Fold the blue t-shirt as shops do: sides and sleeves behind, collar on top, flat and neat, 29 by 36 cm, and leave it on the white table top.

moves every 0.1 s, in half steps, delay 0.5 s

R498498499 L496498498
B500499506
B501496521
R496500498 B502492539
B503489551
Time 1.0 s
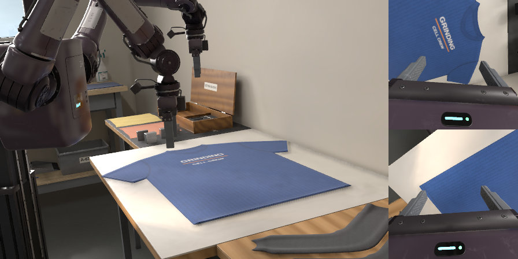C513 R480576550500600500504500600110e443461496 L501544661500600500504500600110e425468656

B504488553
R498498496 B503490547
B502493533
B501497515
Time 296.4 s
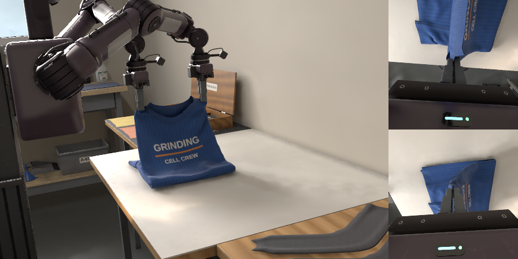C513 R505564642500600500536500407003e463489577 L451565621500600501537501407002e410476681

hold
hold
hold
hold
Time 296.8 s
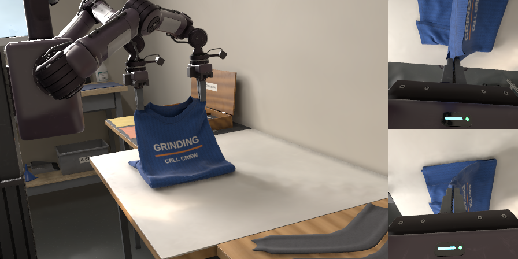C513 R504565643500600500537500407003e463489578 L451565622500600500537500407002e410476681

hold
R499498493 L499498496 B500500501
R500498487500502500500 L501498492500502500500 B500501503
R503498482 L503500487 B500502506
R506500479500502500500 L503500485500502500500 B501502508
R507500477500504500500 L505498483500504500500 B501502509
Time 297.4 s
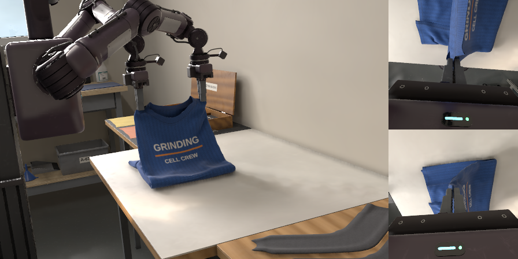C513 R504565643500600500537500407003e463489578 L451565622500600500537500407002e410476681

R509498470500506500500 L507498479500506500500 B501503511
R511498466502506499500 L507498477500506500500 B500504513
R511498461502506499500 L508498474500506500500 B500505515
R512498459500506500500 L508498471500506500500 B501505516
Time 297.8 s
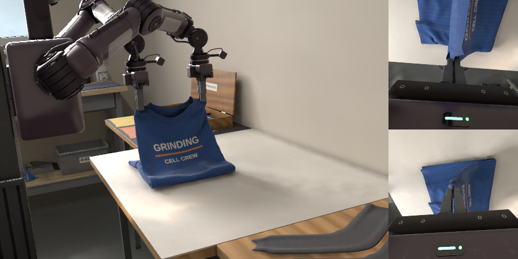C513 R504564643500600500537500407003e464488577 L451565621500600500537501407002e410476681

R515498457500506500500 L509500469499506498500 B501505518
R518500453500508500500 L511500467499508498500 B501505519
R518498449500508500500 L513498466500508500500 B501506520
R518498447500508500500 L512498463500508500500 B501506521
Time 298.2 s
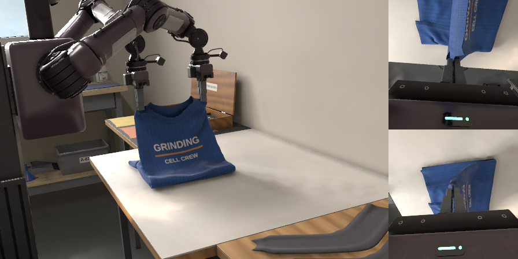C513 R504565643500600500536500407003e468487576 L451565621499600501537501407002e409475680

R519498445500510500500 L511500462500510500500 B501506522
R519498443500510500500 L513500461500510500500 B502506523
R522498443500510500500 L514498461500510500500 B502507523
R521500444498508501500 L515498462499510498500e518494467 B501507524
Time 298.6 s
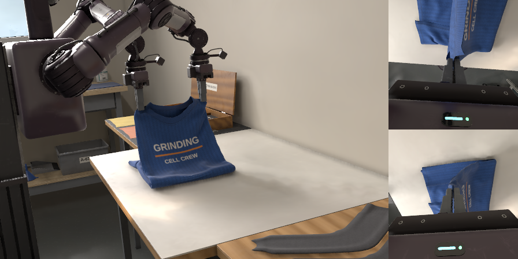C513 R504565643500600500536500407003e472485574 L451565621500600500537500407002e408475679

R519498444500508500500 L514498463499508498500 B501507524
R518496443500510500500 L512498462500508500500 B501507523
R519498444500510500500 L512498461500510500500 B501507523
R520500446500508500500 L513500463499510498500 B501506523
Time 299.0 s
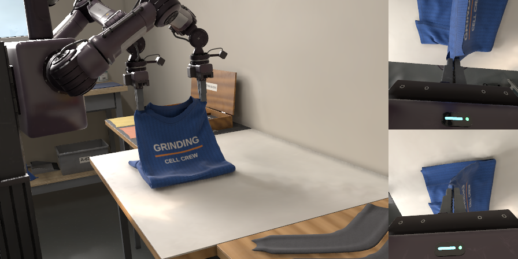C513 R504564642500600500536500407003e477484572 L451565621499600501537501407002e406475677

R520498447500508500500 L513500466499508498500 B501506522
R517498449499510498500e506496464 L512500467500508500500 B501506521
R515498453499508498500 L510498468500508500500 B501506520
R514498455500506500500 L509498468500508500500 B501506520
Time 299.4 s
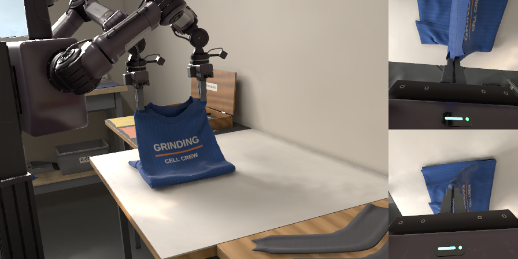C513 R504564642500600500536500407003e481483572 L451565621499600501537501407002e403474675

R514498458498508501500 L508498471499508498500 B501505518
R513498461498508501500 L507498474499506498500 B501505516
R512498466500506500500 L507498477500506500500 B501504515
R509498470500504500500 L506498479500506500500 B501504514
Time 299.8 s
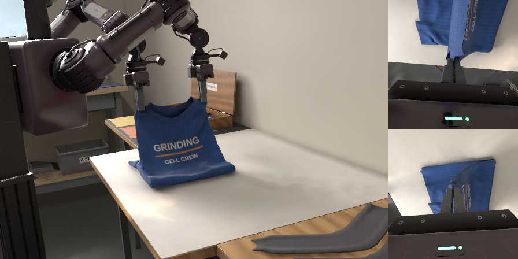C513 R504565642500600500536500407003e484483571 L451565621500600501537501407002e400474672

R508498472500504500500 L505498482 B501503512
R506498477500504500500 L504498486500504500500 B501503509
R505498482 L503500489 B500502507
R502498487499502498500 L500500492 B500502505
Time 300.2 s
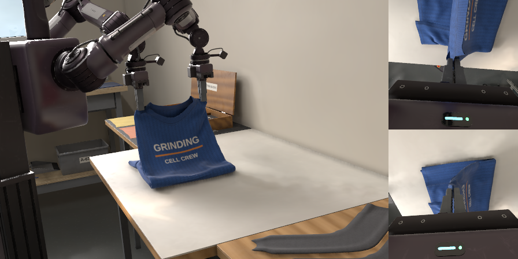C513 R504565643500600500536500407003e485483571 L451565621500600501537501407002e397474671

R500498492 L498498494498502499500 B500501504
hold
L498498501500500500500
L498500499
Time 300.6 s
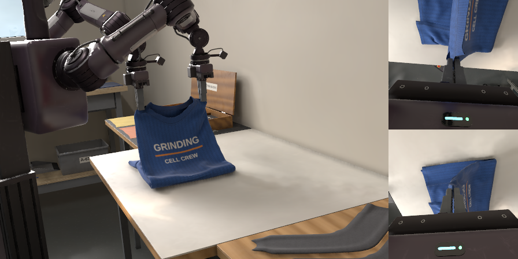C513 R504565643499600500537500407003e486484571 L451565621500600501537501407002e396474669

hold
hold
hold
hold
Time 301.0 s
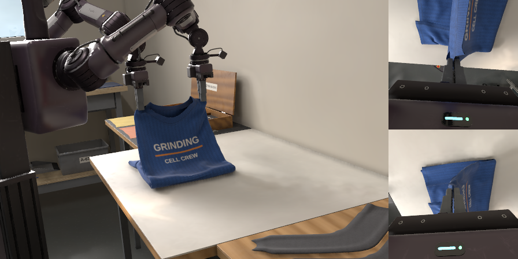C513 R504565643500600500537500407003e486484572 L451565622500600500537500407002e395474669

hold
R493504506 L493504506
R491508513498500499500e494494524 L491510513498500499500
R488510518e490490532 L488512518
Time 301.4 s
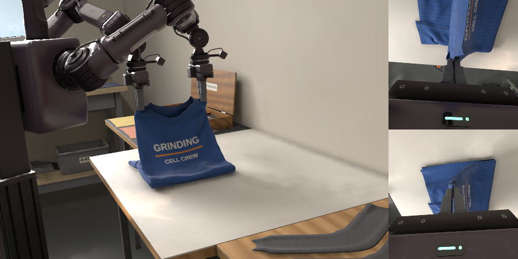C513 R504565643500600500537500407003e486484572 L451565621500600501537501407002e395474669

R489512520498500499500e490492530 L487512520496500499500
R489514520498500499500 L488514518
R489514520498500499500 L488514518498500499500
R487516520498498499500 L488516518497498497500
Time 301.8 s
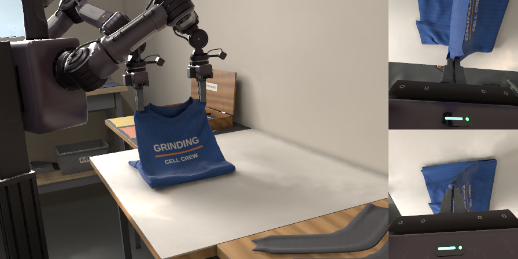C513 R504566644500600500537500407003e487484572 L451566622500600501537501407002e395475669

R487516520498498499500 L487518520495498497500
R488518522497500497500 L486518523496500499500
R486518525497500497500 L486518525496500499500
R486520523496498499500 L486520523495500497500
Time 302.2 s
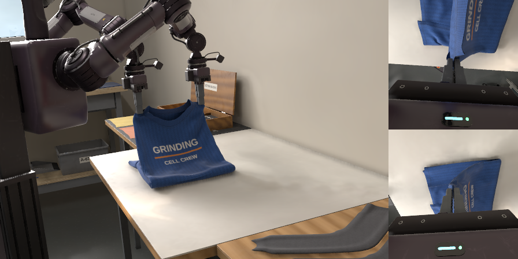C513 R502568648501600497537497407003e485482578 L449568626500600498537498407002e393476675

R486522523496498499500 L488522522495500497500
R486524523497500497500 L486524523495500497500
R486524525497500497500 L488524522495500497500
R488524522495500497500 L488526522495500497500
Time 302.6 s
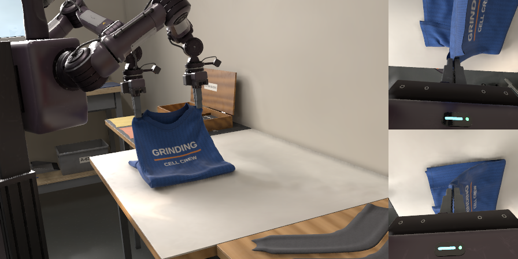C513 R500572652502600495537494407003e484484585 L447572630502600496538495408002e391478681

R488524522495500497500 L486526523495500497500
R488526522495500497500 L488526522495500497500
R488528522495500497500 L488528522493500498500
R487528520495500497500 L488530522493500498500
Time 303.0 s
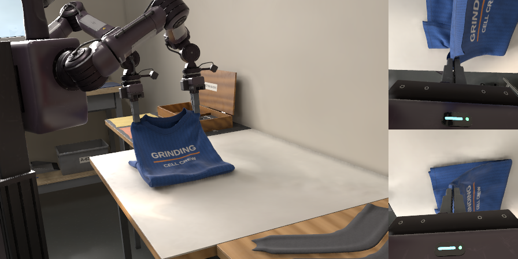C513 R498578658504600492538491408003e483486593 L444578636503600492538491408002e389482688

R486530518495500497500 L487530520495500497500
R488530518495500497500 L487528520495498497500e487516520
R490528517495500497500 L490528517493500498500
R490528517495498497500 L490528517495500497500
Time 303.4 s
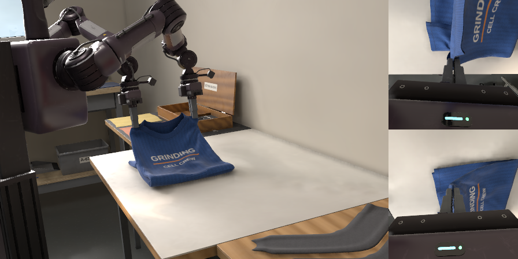C513 R495584664505599487538486408003e480490601 L442584641505599488538486408002e386485694

R488528518495498497500 L490530517495500497500
R490528515495500497500 L490528515495500497500
R491526513495500497500 L490526515495500497500
R491526513495500497500 L491526513495500497500
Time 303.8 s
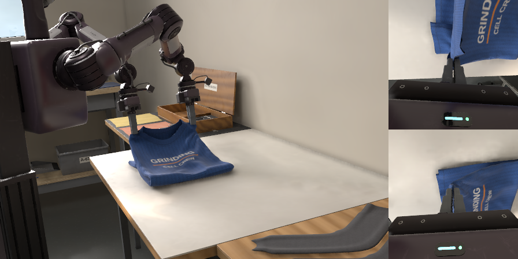C513 R493591668507598483537482409003e477494610 L440591646507598483538482409002e382490700

R491526513495500497500 L493526512495500497500
R493524510 L493524512495500497500
R492522508498500499500 L493524512
R494522508497500497500 L494522508498500499500
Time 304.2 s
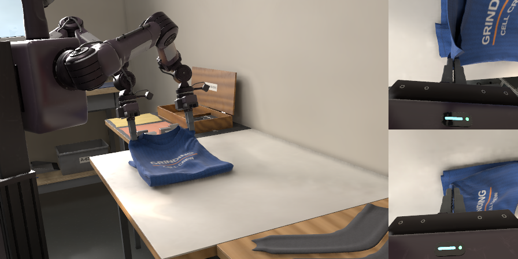C513 R492597672509597479537478410003e473500617 L438597649508598480537478410002e380494704

R494520508497500497500 L494520508496500499500
R493518506498500499500 L494520508496500499500
R495516504498500499500 L495516505498500499500
R496510501 L497508503
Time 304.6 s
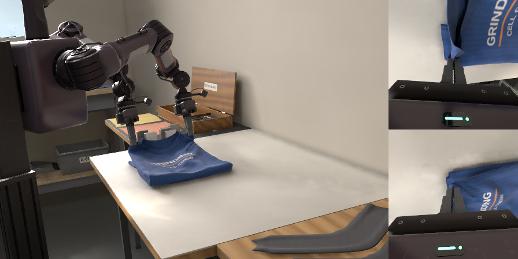C513 R490604675510597476537474411003e468506624 L437604653510596476537473411002e377498708

hold
hold
hold
hold
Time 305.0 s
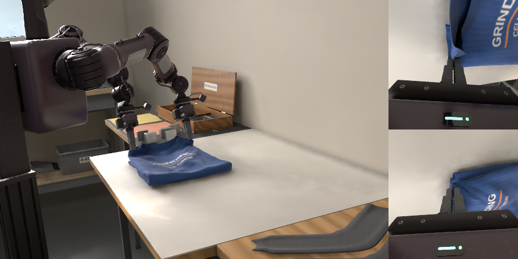C513 R489608677511596473537471412003e464511628 L436609655511596473537471412002e375502710

R499498496
R500498494
hold
hold
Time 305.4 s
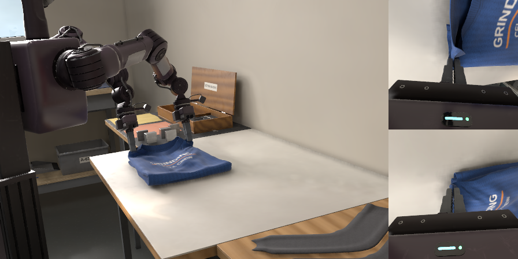C513 R489609678512596473536470412003e463513629 L435609655511596473537471412002e375503710

hold
hold
L499500498
R499502496 L498502501495500497500
R498504499 L498504501493500496500
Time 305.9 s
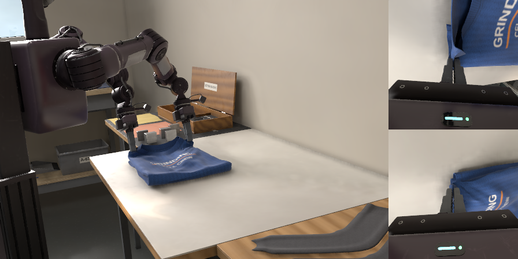C513 R489609677512596473536471412003e463512629 L435609655511596473537471412002e375503710

R496506501498500501500 L498506501491500496500
R496506501 L499506502491500496500e488508508
R498506499 L499506502490500494500
R498506499 L499508502490500494500
R498508499 L496508501488500495500
R496508499 L497508503488500495500
